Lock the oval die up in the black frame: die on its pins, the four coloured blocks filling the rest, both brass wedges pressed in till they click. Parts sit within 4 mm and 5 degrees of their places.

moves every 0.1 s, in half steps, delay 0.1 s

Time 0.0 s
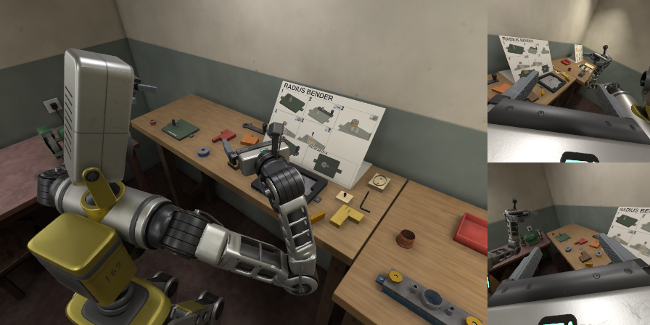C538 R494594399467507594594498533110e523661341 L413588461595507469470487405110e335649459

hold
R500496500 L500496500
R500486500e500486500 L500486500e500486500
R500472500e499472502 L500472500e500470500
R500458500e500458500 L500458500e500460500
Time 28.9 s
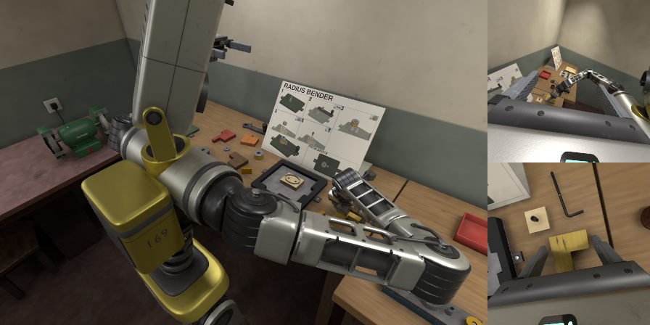C538 R574671396530591530570500429080e566604310 L491556451579507439440487421110e417617476

hold
hold
R500494500
R500468500
R500436500500502500500
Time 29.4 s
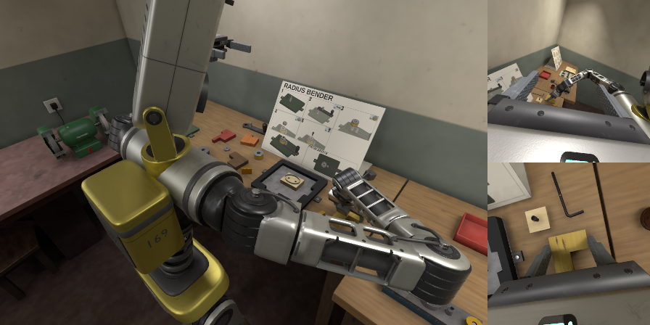C538 R574670396529591530571500429070e566604310 L491556451579507439440487421110e417617476

R496408500502504501500
R487398499502508505500e502462490
R473408496505516513500
R460424495511524520500
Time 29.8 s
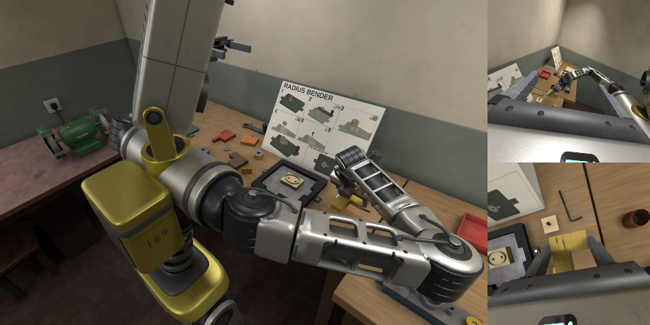C538 R572650395528591530567503426070e566598308 L491556451579507439440487421110e417617476

R455438497512528523500
R455442501510530522500
R456446509508530521500
R459450512506532520500
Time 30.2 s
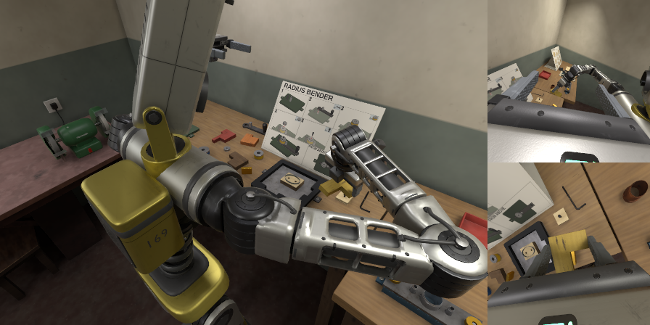C538 R562637395520593532548519415070e566594307 L491556451579507439440487421110e417617476

R463456518504532520500
R466460522501534518500
R469466525499534517500e508482554
R472474527498536514500e506476553
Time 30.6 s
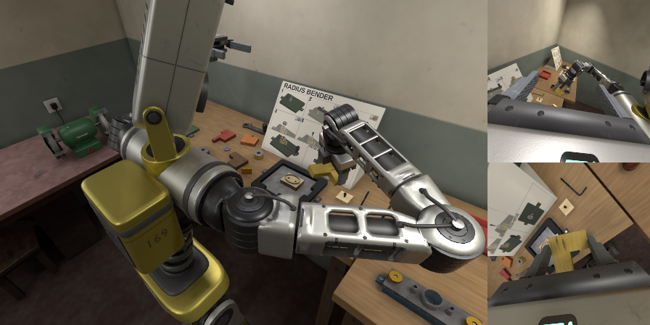C538 R554627399515594530523526406070e568591314 L491556451579507439440487421110e417617476

R476480529495536511500e506482560
R479486528493536510500e502486563
R479494526491536509500
R482500525490536507500
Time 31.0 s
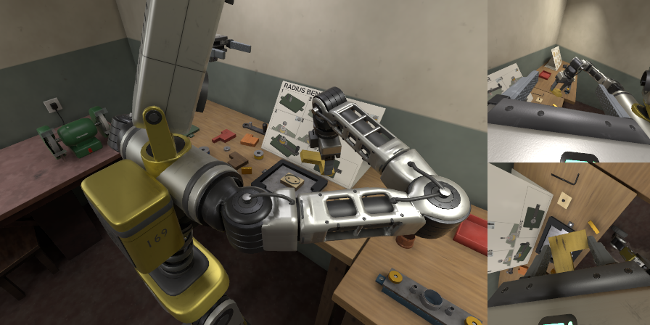C538 R549623405514597522495523403070e569587327 L491556451579507439440487421110e417617476

R484508526488536503500
R485516528487536500500
R488524532486536498500
R491532533485534495500e484492569
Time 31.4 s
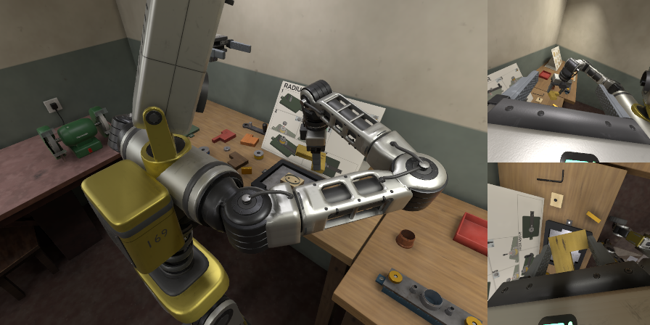C538 R546626411516598508468513406070e568585340 L491556451579507439440487421110e417617476

R493542539484532492500e478486571
R497550545483532490500e470490579
R502560554482530487500e463504586
R504566559481528485500e450504594
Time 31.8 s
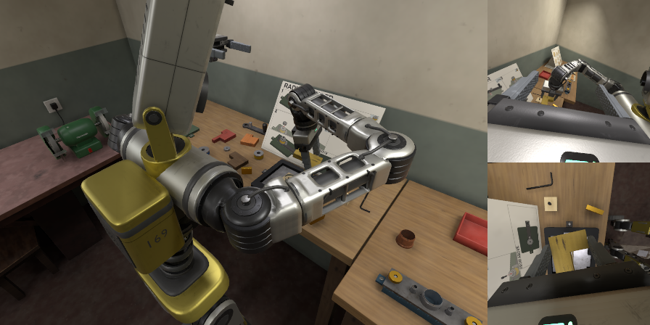C538 R545636420522597490446504416070e563584357 L491556451579507439440487421110e417617476

R506572560482524483500e443518595
R507572556483520484500e439530584
R506570540490514489500
R503564523494508493500
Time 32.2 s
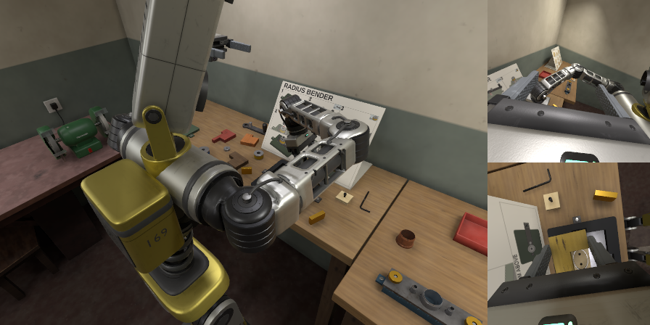C538 R546651432530592473432500426070e551587377 L491556451579507439440487421110e417617476

R502552510
R499544502
R500526500
hold
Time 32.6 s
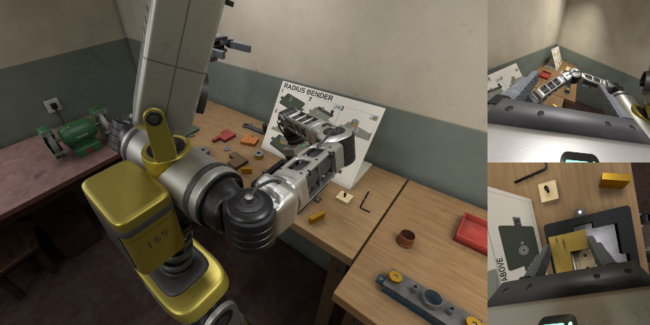C538 R546662434531591471431500428070e546594382 L491556451579507439440487421110e417617476

hold
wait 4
R501510498
R501520498500502500500
R499524497
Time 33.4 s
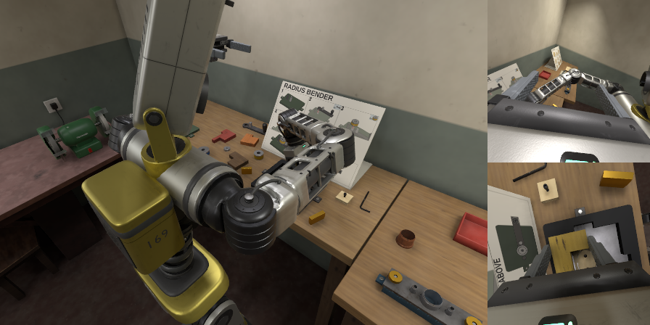C538 R547663434531591471431500428070e547595382 L491556451579507439440487421110e417617476

R498522499
R500520500
R500518500
hold
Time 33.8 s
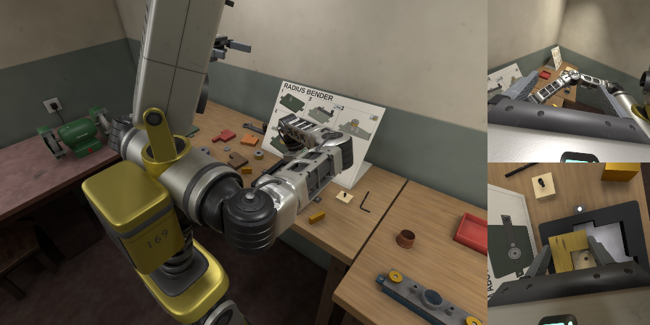C538 R547667433530591470430500428070e546598382 L491556451579507439440487421110e417617476

R500504500
hold
hold
R500500500500500500510
R500500500500500500508
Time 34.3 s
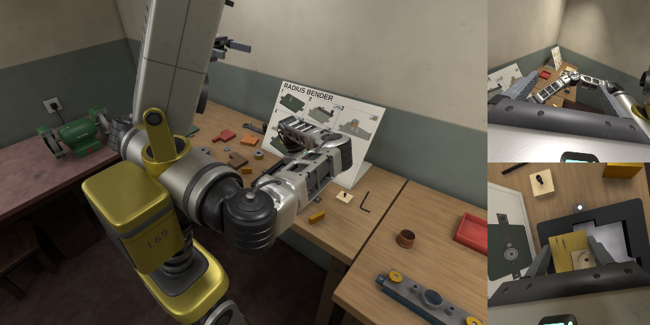C538 R547669433531591471430500428070e546599382 L491556451579507439440487421110e417617476

hold
hold
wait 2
R500472500 L505516504502498510500
R502444496 L511534509505494522473
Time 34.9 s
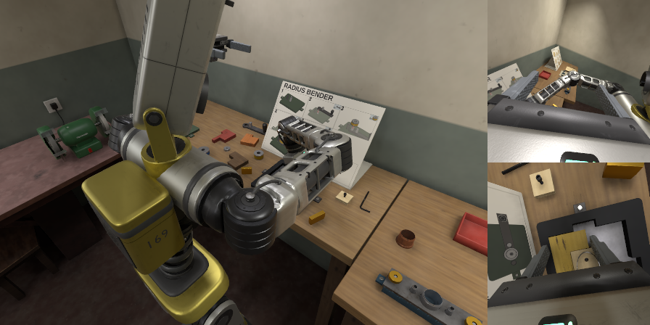C538 R547669433531591471430500428078e546599382 L491556451579507439440487421110e417617476

R511426485505496503500 L514548513506492529500
R522424471510492502500 L515554516509490533500
R539436448518486504500 L517554516511488534500
R550452429524480505500 L516554514511486534500
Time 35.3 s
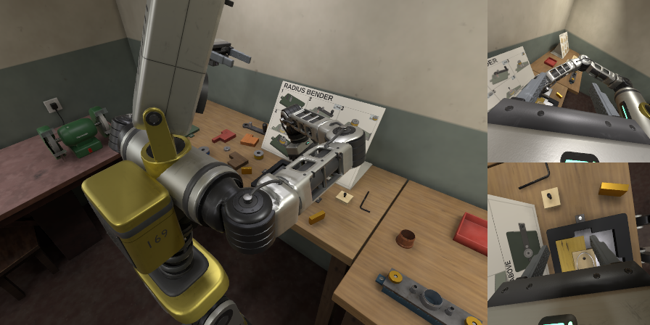C538 R549655430531592475432503426078e552590376 L494565453579525444448480417083e414614477

R556456420525478503500 L513554510511486534500
R556452422525476498500 L510552511511484534500
R557450425522474495500 L509550513512482532500
R561452425520474494500 L508548510514482531500
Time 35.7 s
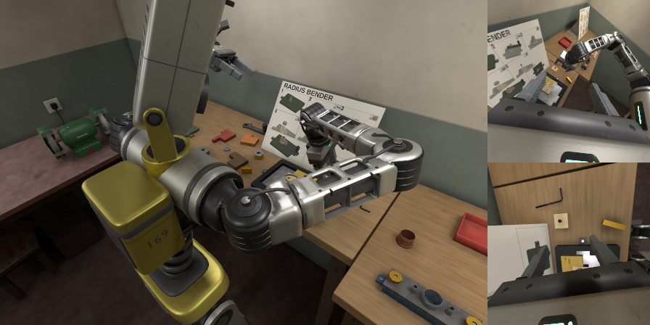C538 R560644414532595498445517418078e566584348 L497577456575549455462476411083e413608479

R566460423513472495500 L507546510514480531500
R571470422510470493500 L506546511513478528500
R573476423503472493500e484504381 L505548513512478527500
R572480425499476493500 L502548514512476526500
